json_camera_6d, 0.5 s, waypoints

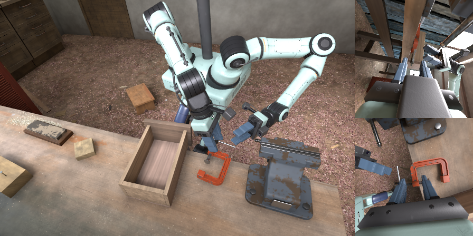R 122 78 647, 39 75 53, -45 66 -61, 41. L 215 69 729, -83 42 -36, -2 -68 -73, 35. Camera 589, -9 -70 -71
{"right": {"position": [0.122, 0.078, 0.647], "rotation": [0.808, 0.002, -0.590, -0.445, 0.658, -0.607], "gripper": 0.041}, "left": {"position": [0.215, 0.069, 0.729], "rotation": [0.552, 0.599, -0.580, -0.023, -0.685, -0.729], "gripper": 0.035}}

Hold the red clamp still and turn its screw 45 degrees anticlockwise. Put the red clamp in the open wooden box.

{"right": {"position": [0.129, 0.091, 0.655], "rotation": [0.802, -0.001, -0.598, -0.450, 0.658, -0.604], "gripper": 0.037}, "left": {"position": [0.201, 0.075, 0.723], "rotation": [0.552, 0.600, -0.579, -0.023, -0.683, -0.730], "gripper": 0.027}}
